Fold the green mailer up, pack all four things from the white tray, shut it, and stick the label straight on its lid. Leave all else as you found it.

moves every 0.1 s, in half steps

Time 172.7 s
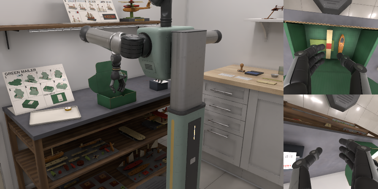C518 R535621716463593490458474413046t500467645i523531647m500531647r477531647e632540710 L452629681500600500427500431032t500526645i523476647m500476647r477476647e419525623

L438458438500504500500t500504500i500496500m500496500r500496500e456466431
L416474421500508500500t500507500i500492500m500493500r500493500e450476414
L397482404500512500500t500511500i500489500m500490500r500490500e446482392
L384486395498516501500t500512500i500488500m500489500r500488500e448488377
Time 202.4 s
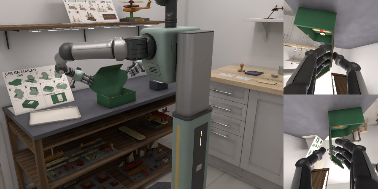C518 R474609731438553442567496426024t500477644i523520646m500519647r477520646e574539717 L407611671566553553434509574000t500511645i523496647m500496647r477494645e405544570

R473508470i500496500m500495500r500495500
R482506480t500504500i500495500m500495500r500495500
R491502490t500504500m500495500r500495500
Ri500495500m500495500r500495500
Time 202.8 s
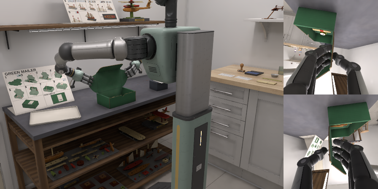C518 R469611726438553442567496425015t500482644i523515646m500514647r477514647e572541717 L407611671566553553434509574000t500511645i523496647m500496647r477494645e405544570

Rt500504501i500495500m500495500r500495500
Rt500504500i500495500m500495500r500495500
Rt500504500i500495500m500495500r500495500
Rt500505500i500495500m500494500r500495500
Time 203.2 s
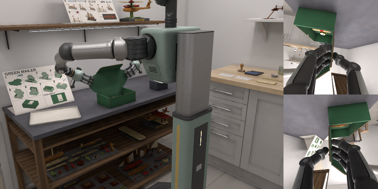C518 R469611726438553442566496425005t500486645i523510647m500508647r477509647e572541717 L407611671566553553434509574000t500511645i523496647m500496647r477494645e405544570

Rt500505500i500495500r500495500
Ri500496500
Rt500502499i500499499m500498499r500499499
R501498498t500506497i500497498m500495498r500497498
Rt500511494i500495497m500493496r500495497
Rt500512494r500494497
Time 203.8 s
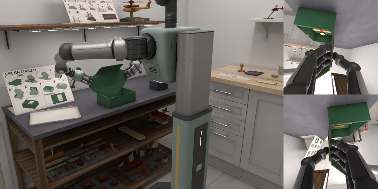C518 R469611726438553442567496425000t500489644i523506646m500505647r477505646e572541717 L407611671566553553434509574000t500511645i523496647m500496647r477494645e405544570

Rt500512495i500494498m500492497 Li500508496
R501496498r500494498
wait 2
R501498498
hold
R504498493500508500500 L507500494501492502500
R510498485500520500500 L516500489504480505500
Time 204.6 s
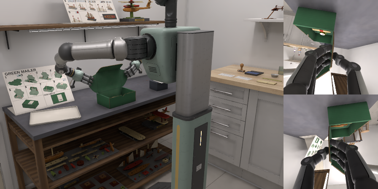C518 R469611726437553443565496424000t500489645i523505646m500505647r477505646e574541717 L407611671565553555432508573000t500511645i523496647m500496647r477494645e405545567

R514496475502530501500 L522498484506470507500
R515496471502534501500 L529496484506464507500e495524406
R510496468502538499500e572510491 L532496487504460505500
R505496464500542500500e565508488 L537496492501458502500
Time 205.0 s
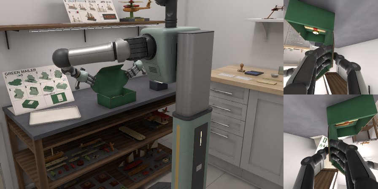C518 R472611722425554462543497410000t500489645i523505646m500505647r477505646e593543715 L411611668546554570415503553000t500512645i523497647m500496647r477495645e404549546

R499496457500544500500 L545496496502456499500
R495496452502546501500 L552496500502454501500
R490498449504548505500i500493497r500498499 L552496502505454503500
R488500449506548507500i500489495m500493496 L553498504507454504500r500501500
